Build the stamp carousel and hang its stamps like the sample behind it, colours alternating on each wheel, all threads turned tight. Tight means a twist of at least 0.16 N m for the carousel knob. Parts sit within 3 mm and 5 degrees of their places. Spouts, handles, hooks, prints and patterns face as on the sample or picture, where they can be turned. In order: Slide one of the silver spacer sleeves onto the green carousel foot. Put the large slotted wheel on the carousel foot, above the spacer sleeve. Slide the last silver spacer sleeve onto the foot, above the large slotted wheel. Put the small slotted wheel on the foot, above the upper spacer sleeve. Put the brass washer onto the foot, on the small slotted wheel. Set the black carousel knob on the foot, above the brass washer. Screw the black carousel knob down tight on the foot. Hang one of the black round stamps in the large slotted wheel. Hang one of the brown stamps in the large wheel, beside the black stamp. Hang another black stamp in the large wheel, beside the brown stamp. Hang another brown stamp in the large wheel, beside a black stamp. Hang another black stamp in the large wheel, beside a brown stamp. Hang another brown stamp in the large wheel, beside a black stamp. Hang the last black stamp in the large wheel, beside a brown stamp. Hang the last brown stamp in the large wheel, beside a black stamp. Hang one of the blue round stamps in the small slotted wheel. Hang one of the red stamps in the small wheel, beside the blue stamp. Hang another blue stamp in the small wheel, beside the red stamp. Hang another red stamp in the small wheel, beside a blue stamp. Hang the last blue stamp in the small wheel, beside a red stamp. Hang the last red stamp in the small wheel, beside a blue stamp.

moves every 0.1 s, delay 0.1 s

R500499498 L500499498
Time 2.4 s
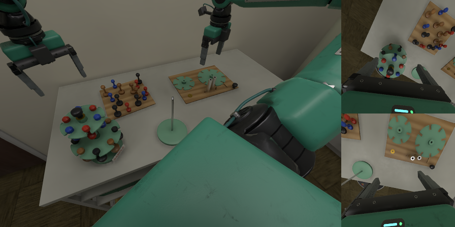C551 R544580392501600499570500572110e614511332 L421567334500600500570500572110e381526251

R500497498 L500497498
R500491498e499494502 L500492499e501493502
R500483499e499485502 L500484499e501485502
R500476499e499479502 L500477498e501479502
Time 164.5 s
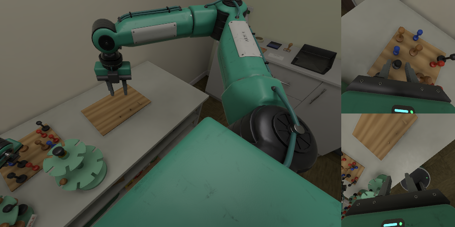C551 R450597354490599499597510521039e546538378 L326651308445582514525500597040e359571212

L497505500
hold
hold
L500499499500500500478
L500499499
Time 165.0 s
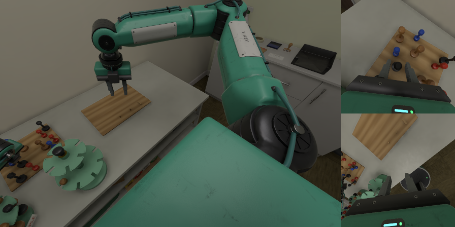C551 R450597354490599499597510521039e546538378 L325653309445582515525500597040e360573213

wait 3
L501499499500500500495
hold
hold
L501489499
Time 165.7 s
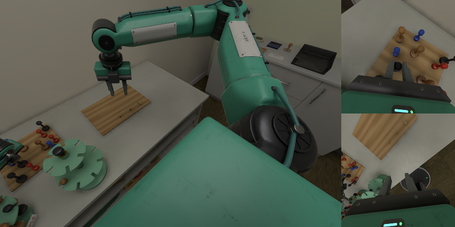C551 R450597354490599499597510521039e546538378 L325653309445582514525500597022e360573214

L503478497500501500500
L509466491500505500500
L515459483500509500500
L521456477500512500500e492474465
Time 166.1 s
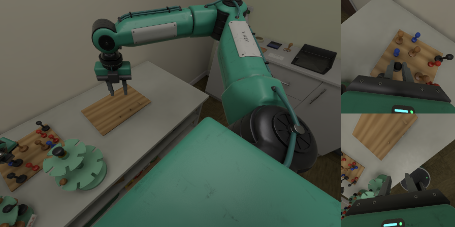C551 R450597354490599499597510521039e546538378 L327643306445582517529500596022e358569210

L525456473500513500500e493474461
L526457472500514500500e496477460
L527458472500515500500e498481458
L526455473500515500500e501478458
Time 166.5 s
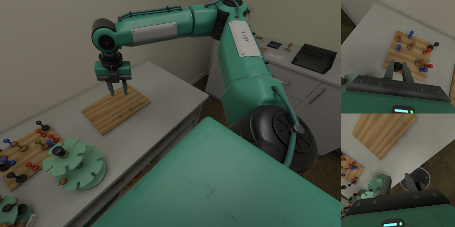C551 R450597354490599499597510521039e546539378 L337626296449582527547500588022e355559193

L528458472500515499500
L528457472500515499500
L531461472500516500500
L537469473500517500500
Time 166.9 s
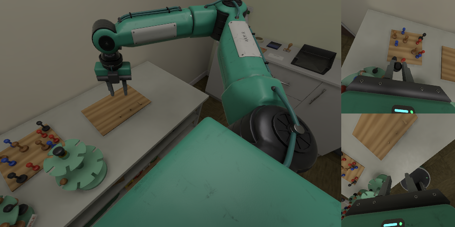C551 R450597355490599499597510521039e546538379 L349608285457582538565499576022e357551175

L543480475499518500500
L549497480499519500500
L551512485500519500500e505504484
L551524490500517500500
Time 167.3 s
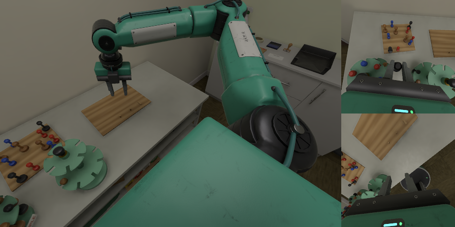C551 R450597355490599499597510521039e546538379 L367603276467582547583500556022e360549161

L550530493500516499500
L549533494500515499500
L548534494500515500500
L548534494500515500500
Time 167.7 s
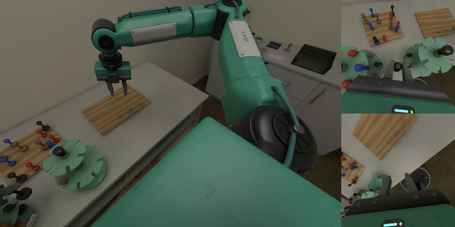C551 R450597355490599499597510521039e546538379 L387615273479582554593500536022e360553159

L548533494500514500500
L547533493500514500500e496518518
L546532494500514500500
L540528496500513500500
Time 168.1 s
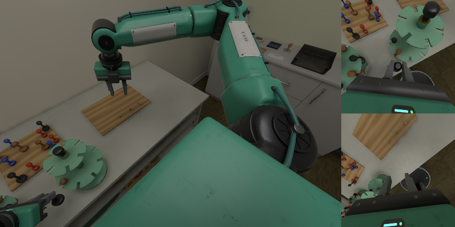C551 R450597355490599499597510521039e546538379 L407629270491582557599500516022e359561165

L533524499500510500500
L522518504500507500500
L512513508500505500500
L504507511
